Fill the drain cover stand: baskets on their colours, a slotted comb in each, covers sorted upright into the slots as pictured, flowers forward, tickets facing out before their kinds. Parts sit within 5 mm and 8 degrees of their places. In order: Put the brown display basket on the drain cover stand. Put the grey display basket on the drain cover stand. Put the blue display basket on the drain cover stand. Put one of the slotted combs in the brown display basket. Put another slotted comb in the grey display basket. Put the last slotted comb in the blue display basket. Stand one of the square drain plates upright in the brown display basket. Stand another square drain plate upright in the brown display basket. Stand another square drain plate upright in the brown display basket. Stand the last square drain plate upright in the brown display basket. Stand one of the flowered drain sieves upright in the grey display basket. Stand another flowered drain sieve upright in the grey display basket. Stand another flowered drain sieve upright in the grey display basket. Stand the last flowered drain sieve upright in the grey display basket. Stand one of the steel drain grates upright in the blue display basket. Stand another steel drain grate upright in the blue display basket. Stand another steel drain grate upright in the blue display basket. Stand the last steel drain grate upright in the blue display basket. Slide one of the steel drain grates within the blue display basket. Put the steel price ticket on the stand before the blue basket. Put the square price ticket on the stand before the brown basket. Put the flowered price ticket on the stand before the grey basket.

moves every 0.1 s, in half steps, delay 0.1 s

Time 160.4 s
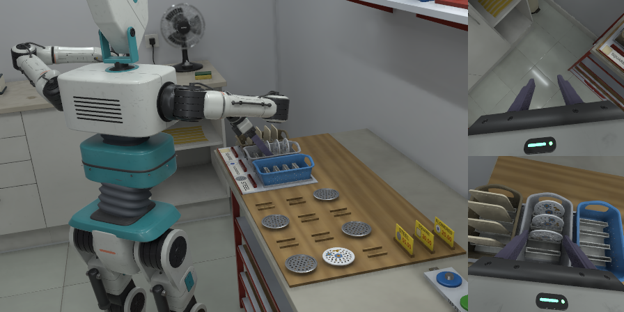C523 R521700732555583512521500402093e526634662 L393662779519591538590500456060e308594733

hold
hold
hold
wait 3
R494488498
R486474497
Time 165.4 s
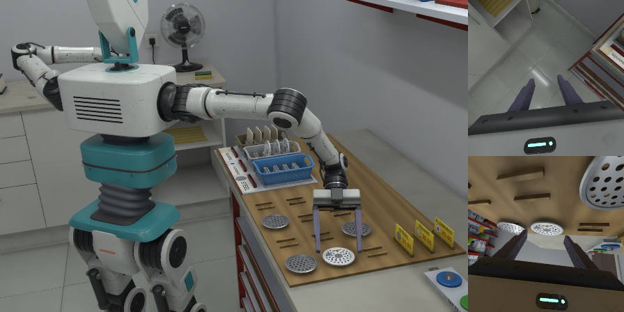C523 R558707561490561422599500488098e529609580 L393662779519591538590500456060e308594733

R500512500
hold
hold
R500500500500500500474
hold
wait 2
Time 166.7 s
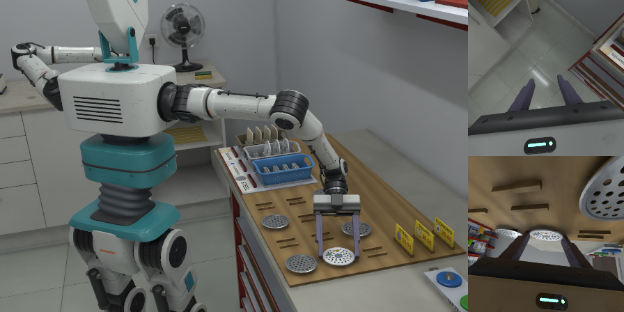C523 R558708561490561422599500488084e529609580 L393662779519591538590500456060e308594733

R492480527507504494500
R485484552510510491500
R477484583514514486500
R471482609520518482500e490502486
R467480620522520481500
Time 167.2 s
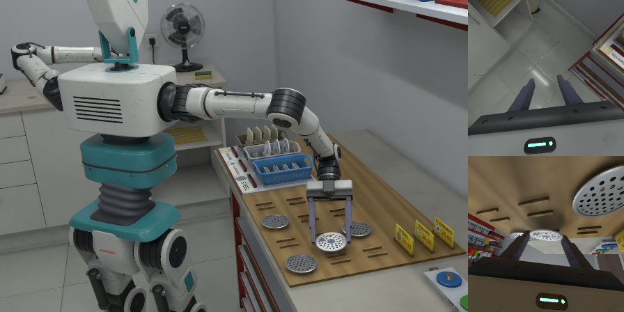C523 R553703578491571430597491478084e527607577 L393662779519591538590500456060e308594733

R466480622523520479500
R466482624523520479500
R465482626523520479500
R465482626523520479500
R468480625522520481500
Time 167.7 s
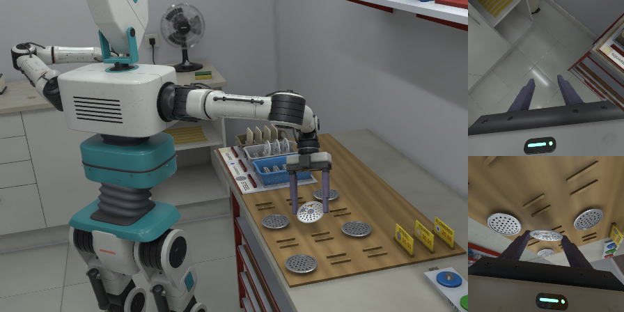C523 R543698612496586449588479458084e529610579 L393662779519591538590500456060e308594733

R469480625524520481500
R469480625525520480500
R468480625524520477500
R468478625523520479500
R469478625523520479500
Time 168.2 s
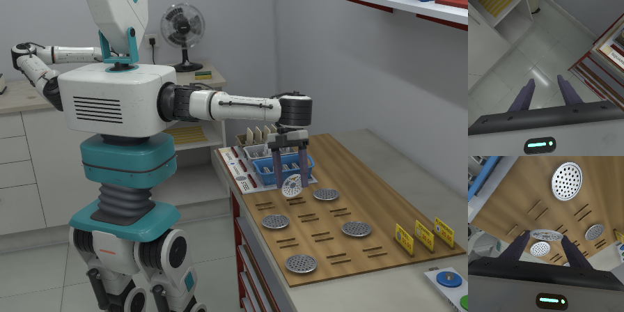C523 R533692646506595469574475437084e535615593 L393662779519591538590500456060e308594733

R469478625525520480500
R469478625525520480500e523510590
R470478623523520479500e519510597
R472476624524520477500e511514605
R470476623525520480500e501514610
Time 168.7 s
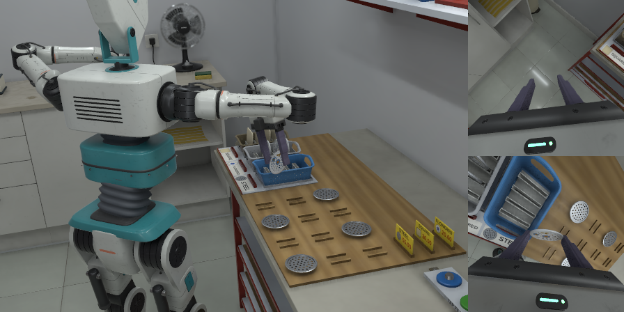C523 R525686680522597488555477420084e540619619 L393662779519591538590500456060e308594733

R471476626526520478500e492510617
R472480624524520477500e486506616
R472488624526520478500e472508618
R470494623526522476500e465492613
R473514616526522476500e458494606
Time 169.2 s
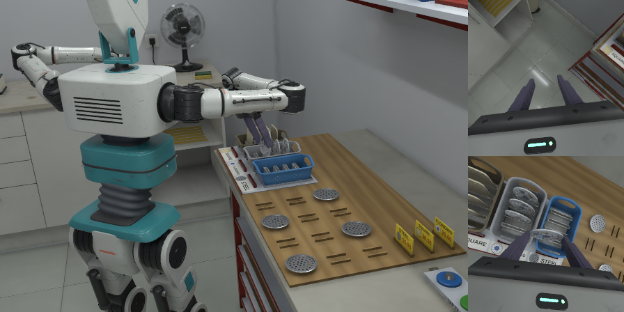C523 R516681714541591503534488407084e534620652 L393662779519591538590500456060e308594733

R478532603526520476500
R486548570522514483500
R493552536515508489500
R499538513507504494500
R501518503
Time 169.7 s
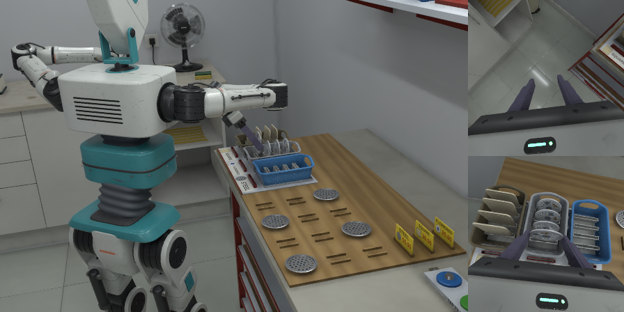C523 R512692730555583512521500402084e525626667 L393662779519591538590500456060e308594733

R500504500
hold
hold
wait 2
R501508498503502499500
R501516498
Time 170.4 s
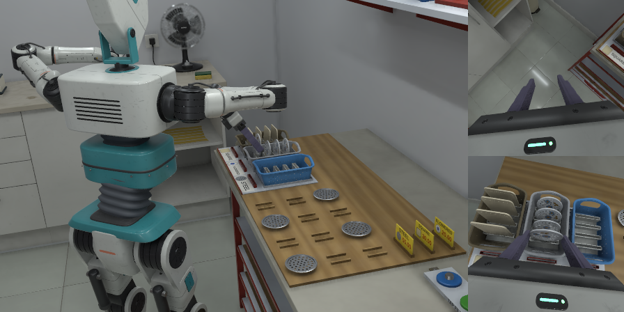C523 R512692730555583512521500402084e525627667 L393662779519591538590500456060e308594733

R500522500501500498500
R500524500
R498526499
R498526499
R500518500
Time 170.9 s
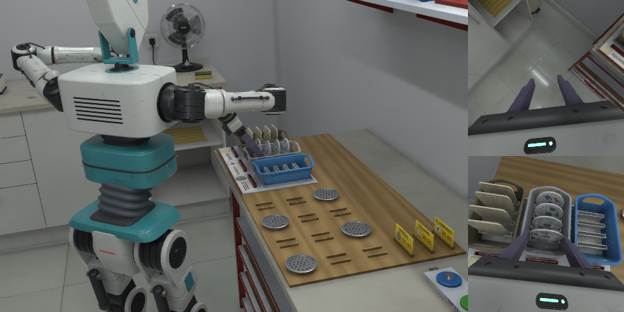C523 R512699730556582512521500402084e524630667 L393662779519591538590500456060e308594733

R500508500500500500510
R500502500500500500506
R500502500
hold
hold
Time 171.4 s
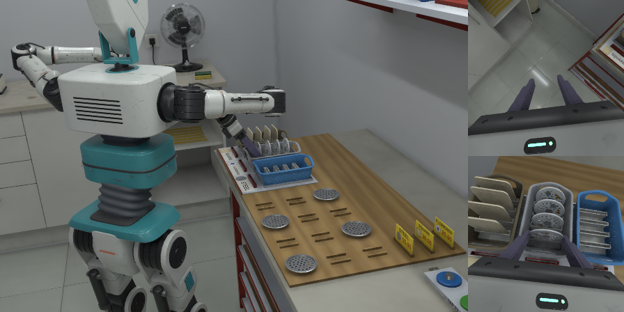C523 R512701730556582512521500402088e524630667 L393662779519591538590500456060e308594733

hold
hold
hold
R494486500
R488472498
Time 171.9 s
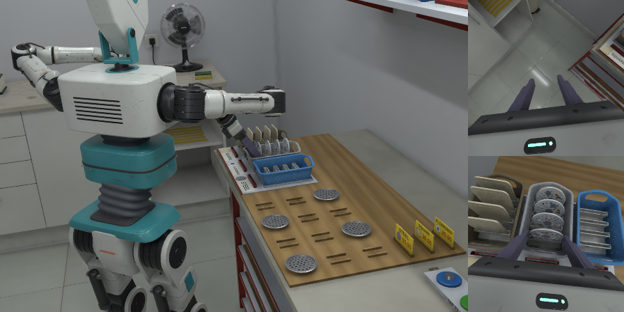C523 R512700730556582512521500402090e524630667 L393662779519591538590500456060e308594733

R482460497
R481454495499500502508e499474508
R488452493502504505500e506460502
R499456487505508510500e519458484
R520470465510516523500e541472443
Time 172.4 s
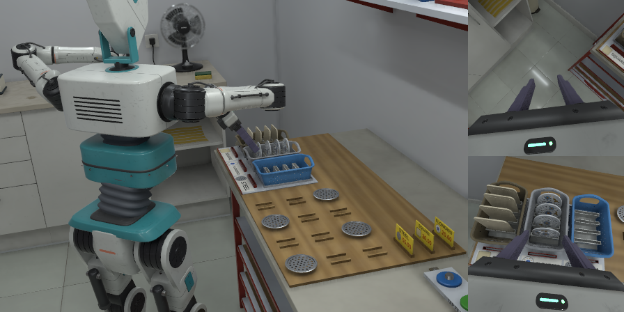C523 R508689728554583512519502402090e525622667 L393662779519591538590500456060e308594733

R537484441514522535500
R552496426519528541500
R557506417519530546500
R560512416519530546500
R562514415520530544500
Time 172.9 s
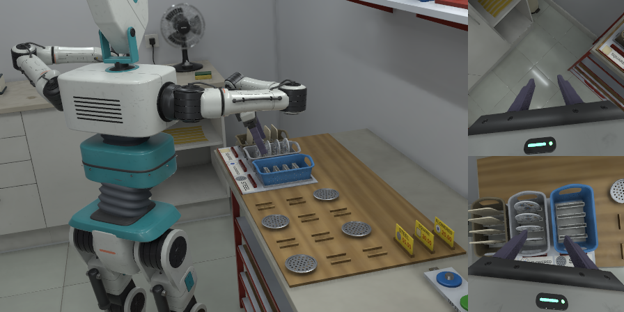C523 R520687711524596517492519402098e540621629 L393662779519591538590500456060e308594733

R562514415520530544500
R562514415520530544500
R564514417518530543500
R564514417518530543500
R564514417519530546500
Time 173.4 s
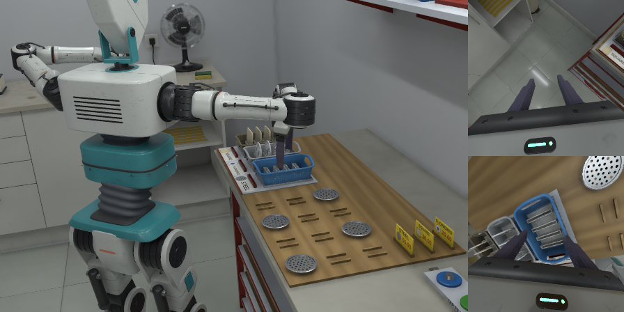C523 R537690688491594532456525414098e535614591 L393662779519591538590500456060e308594733

R564514417519530546500
R564514422520530544500
R562518423522530545500
R558524426522528545500
R557528434520528542500
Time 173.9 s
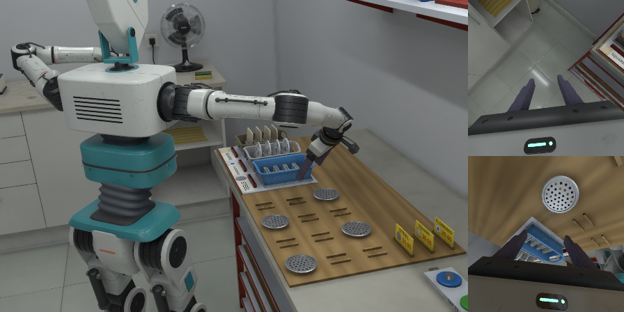C523 R555695666466577554425512435098e531611583 L393662779519591538590500456060e308594733

R544532452515524534500
R530530471510516523500
R516522487506508511500
R505510498503504503500
R500504500
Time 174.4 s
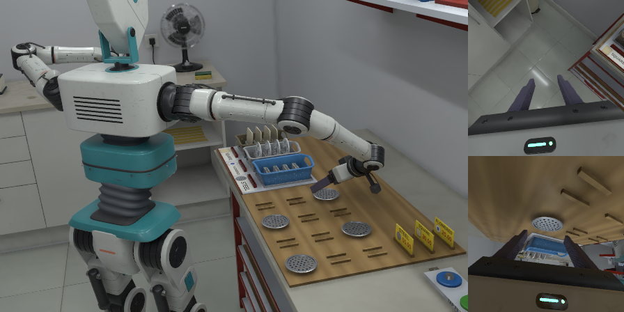C523 R564702657459561567415500448098e534617591 L393662779519591538590500456060e308594733

hold
hold
hold
hold
R500508500
R499518502
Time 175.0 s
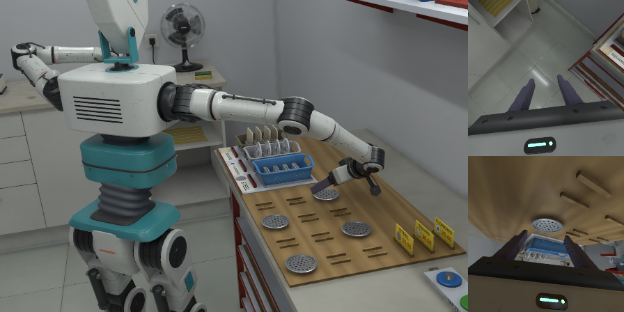C523 R564703657459561567415500448098e535617591 L393662779519591538590500456060e308594733

R499528502
R500532500
R500524500
R500512500
hold
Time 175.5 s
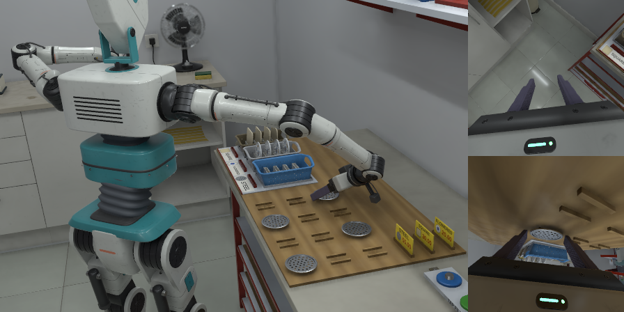C523 R564709657459561567415500448098e536621595 L393662779519591538590500456060e308594733

hold
R500500500500500500474
hold
hold
hold
hold
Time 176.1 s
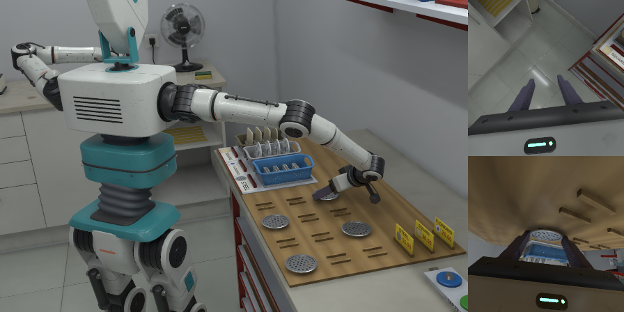C523 R564709657459561567415500448084e536621595 L393662779519591538590500456060e308594733

hold
R500488500498500499500
R499474502497498497500
R496466509494492489500
R488466519490482481500
R480462535484474470500
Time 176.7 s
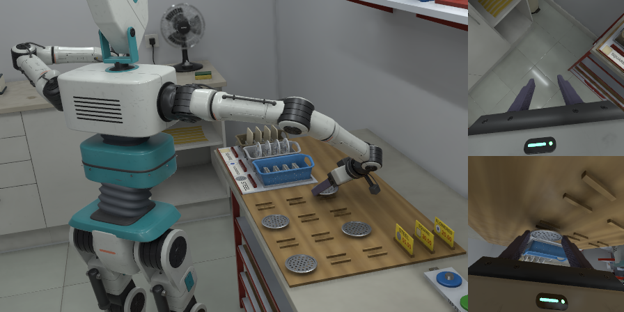C523 R563703659460568562419504442084e534616589 L393662779519591538590500456060e308594733

R473458548478468462500
R473454554476464457500
R475454555477464455500
R477456555477464455500
R476458557475464454500
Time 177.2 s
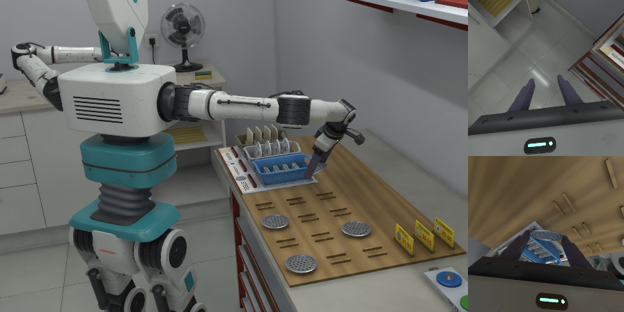C523 R555691673477591534446517417084e533613587 L393662779519591538590500456060e308594733

R478460558475462454500
R480460559475462454500
R481466557475464454500e528510583
R481474557474462451500e525506593
R484486554474462451500e518504603
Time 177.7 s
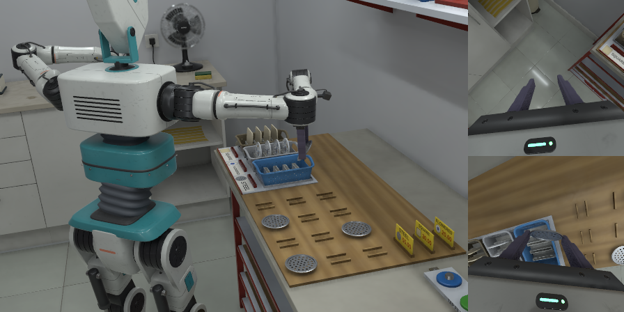C523 R549681689513599509486511402084e540616608 L393662779519591538590500456060e308593733

R487500551474462451500
R490522543475462452500
R493544536478464457500
R496552522482472468500
R501548509489482479500
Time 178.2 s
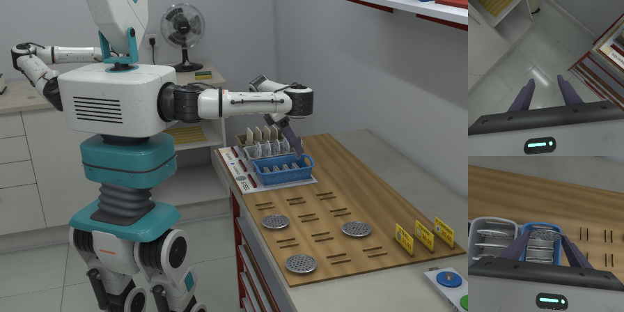C523 R546688700551586499519488403084e540621631 L393662779519591538590500456060e308594733

R501532503496492488500
R500514500498496495500
R500504500
hold
hold
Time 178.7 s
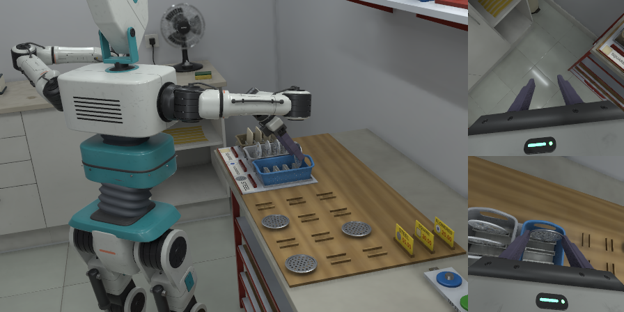C523 R547692700556583500523484404084e539623633 L393662779519591538590500456060e308594733

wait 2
R501512498
R501526498
R498534499
R497534501
R497524501
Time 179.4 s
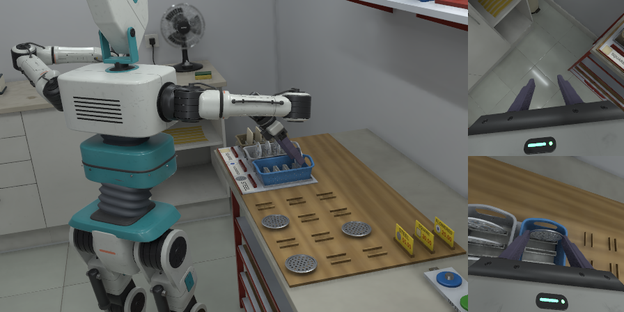C523 R547698700555583499522484404084e539625633 L393662779519591538590500456060e308594733

R500512500500500500510
R500504500500502500506
hold
hold
hold
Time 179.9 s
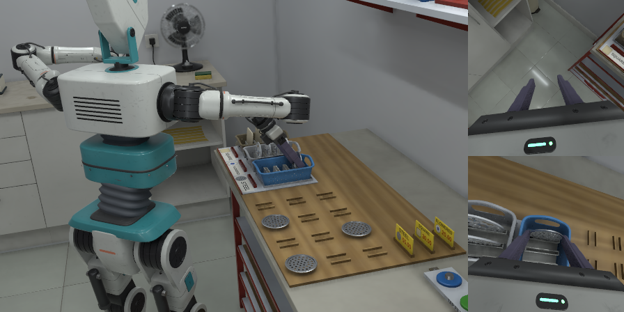C523 R546700700556583499522484404090e539626634 L393662779519591538590500456060e308594733

hold
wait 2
R494488500
R489474502
R483460504
R478458502
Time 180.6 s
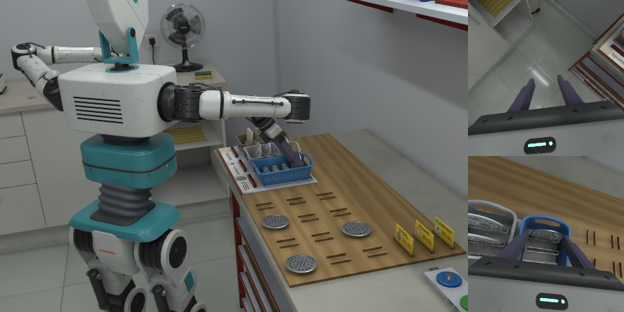C523 R545697700556583499522484404090e539625634 L393662779519591538590500456060e308594733

R482464497499500504500
R485476488499500508508e504480489
R485490462497500518500
R481502437495500530500
R476510412493502542500
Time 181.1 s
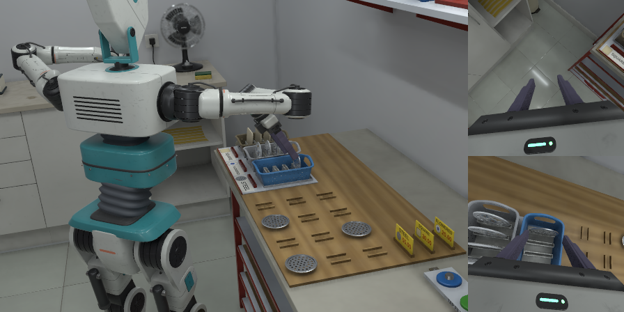C523 R540690695547588498523485404090e540620626 L393662779519591538590500456060e308594733

R470512394492502550500
R468512387491502552500
R466510387491502552500
R466510387490502554500
R467508389490502554500
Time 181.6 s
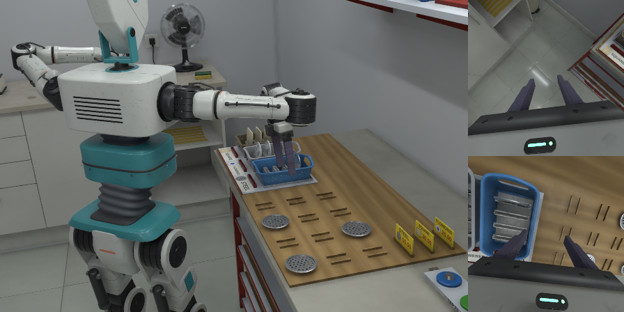C523 R532693665503599489528489405098e537615596 L393662779519591538590500456060e308594733

R465508388490502554500
R465508388490502554500
R467508389490502554500
R469510390490502554500e484496468
R470516394491502552500
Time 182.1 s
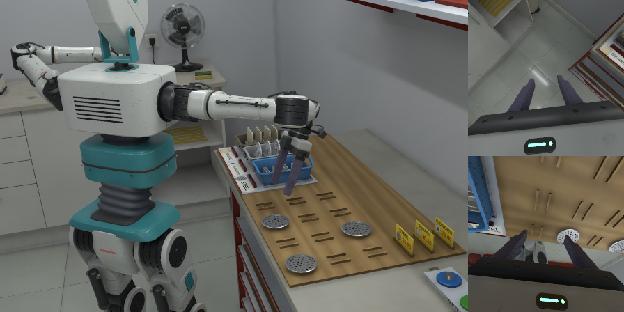C523 R524695635454587481530495405098e529611581 L393662779519591538590500456060e308594733

R472522406492502550500
R480528428493500540500
R487528455496500528500
R493520478496500516500
R497510492
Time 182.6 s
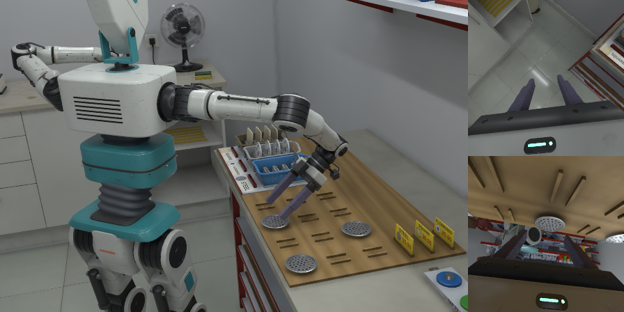C523 R518702615425562478529501404098e532613585 L393662779519591538590500456060e308594733

R500504500
R500502500
hold
hold
R500508500
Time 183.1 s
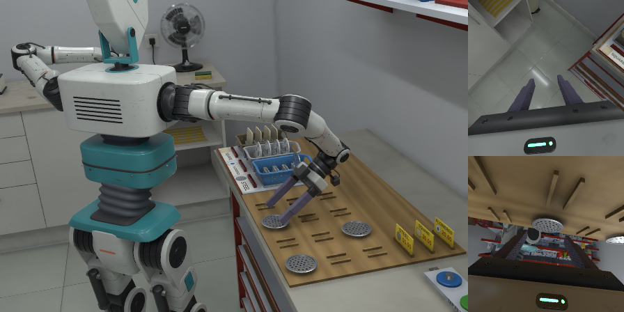C523 R518702615425562477529500404098e532614585 L393662779519591538590500456060e308594733

R500518500500498500500
R500528500
R502532501
R501524503
R499512502
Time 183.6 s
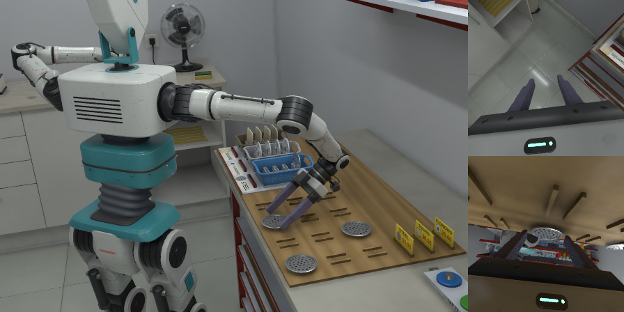C523 R518709615425561476530500405098e534616589 L393662779519591538590500456060e308594733

hold
hold
hold
R502500501500500500474
hold
R500500500
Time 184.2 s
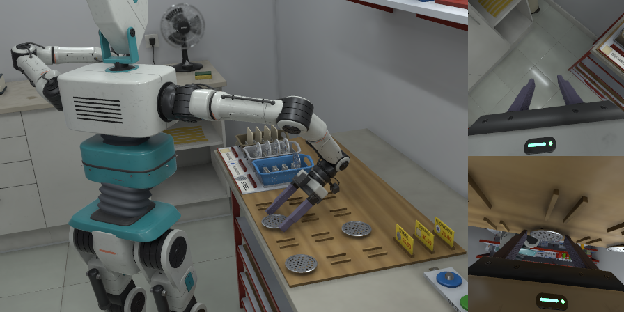C523 R518709615425562476530500405098e534616589 L393662779519591538590500456060e308594733

hold
hold
hold
hold
hold
R500490500
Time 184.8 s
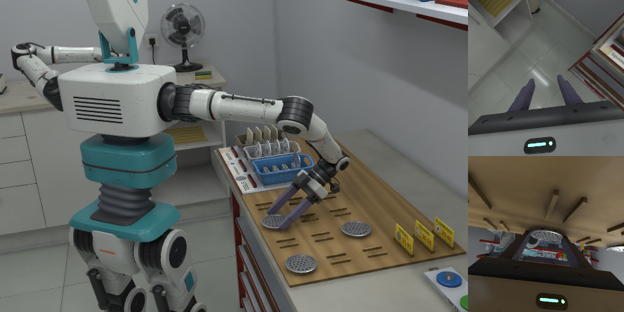C523 R518709615425562476530500405084e534616589 L393662779519591538590500456060e308594733

R500480504501500496500
R505476526503502486500
R510476551505502476500
R517472579509502465500
R524466601513502456500
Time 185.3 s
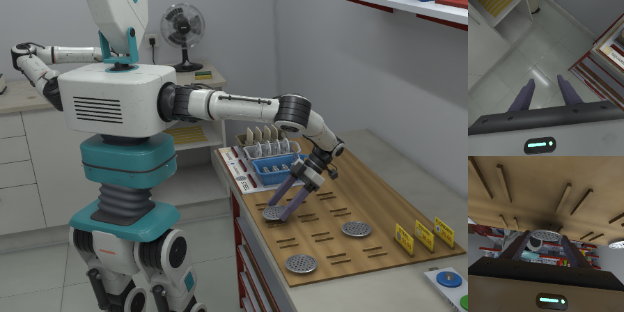C523 R520703625437575480529499404084e531613584 L393662779519591538590500456060e308594733

R526462612512502451500
R527462615513504449500
R528460618513504449500
R529458616513504449500
R529460616514504447500
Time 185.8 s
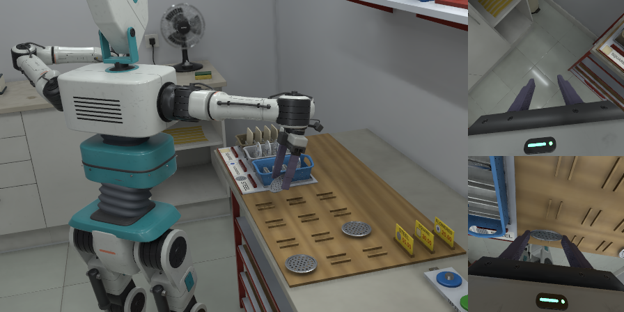C523 R527692657479597492526497403084e534613589 L393662779519591538590500456060e308594733

R529462616514504447500
R531468617514502446500e531512587
R531476615515502444500e526508600
R531492610516504442500e519512608
R529510599515504444500
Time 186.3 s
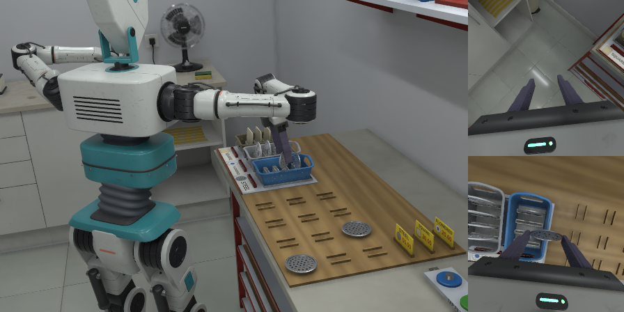C523 R535685688530595505522498402084e540617614 L393662779519591538590500456060e308594733

R519530569513502456500
R512544537507500471500
R506534511504500484500
R504516501
hold
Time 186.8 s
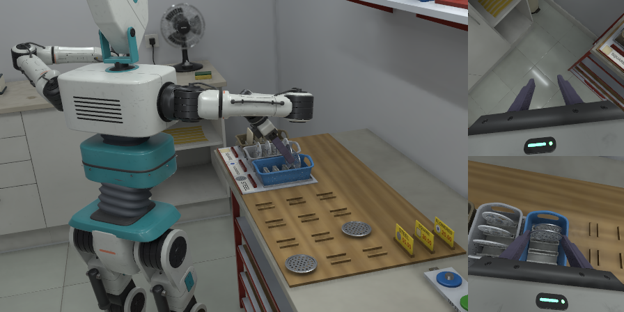C523 R538692698553584511521500402084e540623627 L393662779519591538590500456060e308594733

R501502498500500500500
hold
hold
hold
R499512497
R497524497
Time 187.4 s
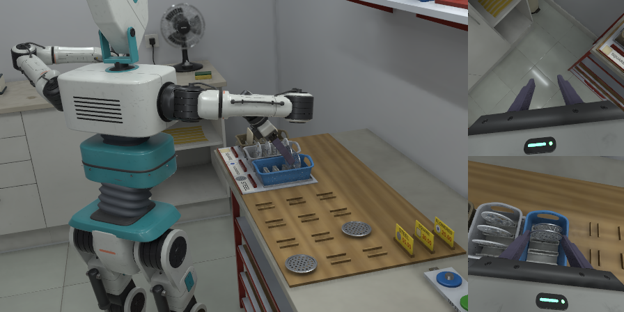C523 R538693698553584512521500402084e540623627 L393662779519591538590500456060e308594733

R496534499
R497534501
R500524500
R500510500499500502510
R500502500499500502506
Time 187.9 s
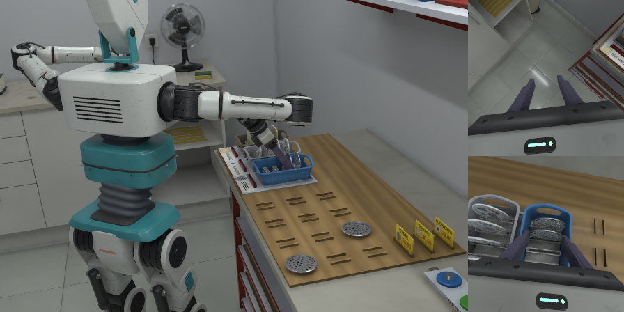C523 R537700698553584512521500402084e539626628 L393662779519591538590500456060e308594733

hold
hold
hold
hold
R494488498
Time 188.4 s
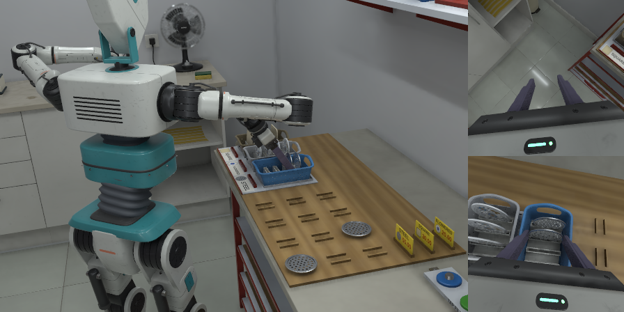C523 R537700698552585511521500402090e539626628 L393662779519591538590500456060e308594733

R488474498
R484462496
R481456495498500499508
R485454494496496500500
R494456489492492505500
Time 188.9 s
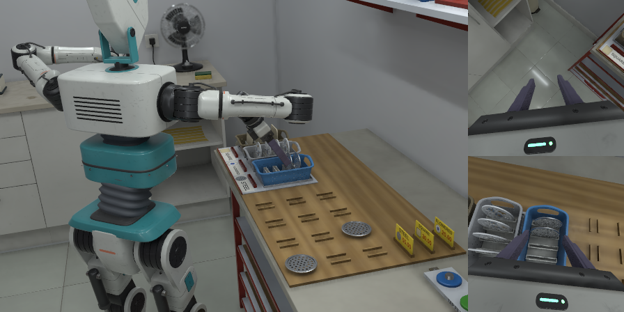C523 R533690697552585511522499403090e540623628 L393662779519591538590500456060e308594733

R507470466482484513500
R520484441472474517500
R532498420466468521500
R538508405462464522500
R540514400461462524500
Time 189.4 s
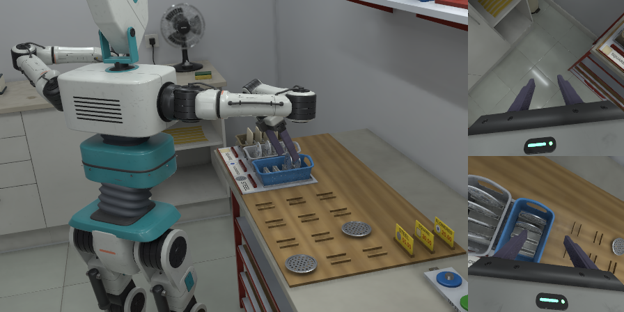C523 R540687680537593498547480414098e540617611 L393662779519591538590500456060e308594733

R540516400461462524500
R541518398461464524500
R541520398459464523500
R542520396460464521500
R544520397462462522500
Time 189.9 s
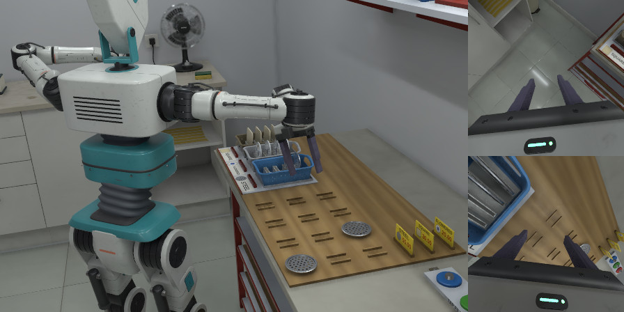C523 R551692652521594473578467446098e537615597 L393662779519591538590500456060e308594733

R544520397461462524500
R543518399461464524500
R545518397462464522500
R547518398462462522500
R547516398462462522500
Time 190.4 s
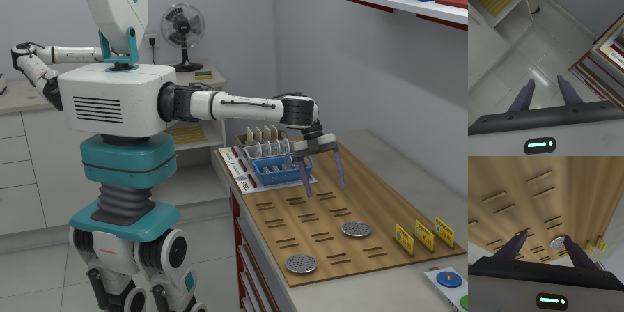C523 R564697624516583446596474488098e535615592 L393662779519591538590500456060e308594733

R547516400462464522500
R546516402462464522500
R545516410464466521500
R536514428472472517500
R526512450480478514500
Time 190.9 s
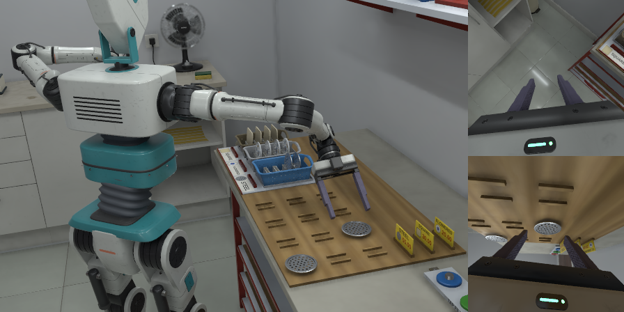C523 R576701600521565427597495524098e535617592 L393662779519591538590500456060e308594733

R514508473489488506500
R506506489495496502500
hold
hold
hold
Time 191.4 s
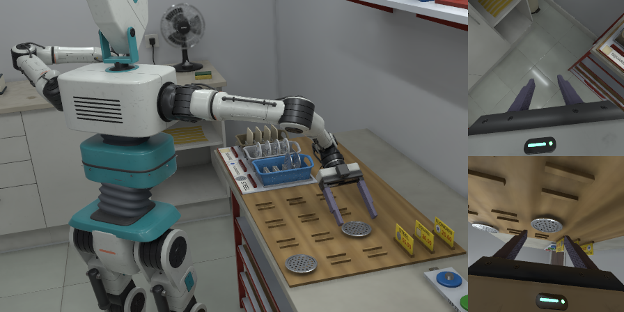C523 R578703596523562425596500529098e535617592 L393662779519591538590500456060e308594733

R498508499500498500500
R498518499
R500528500
R500532500
R500524500
R500512500
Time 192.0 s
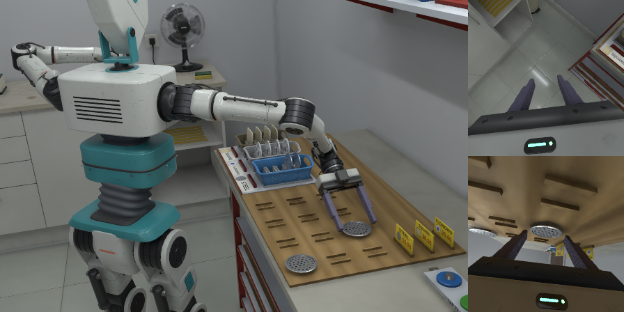C523 R578709596524561425595500530098e536619595 L393662779519591538590500456060e308594733

hold
hold
R500500500501498498474
hold
R498500499500500500500
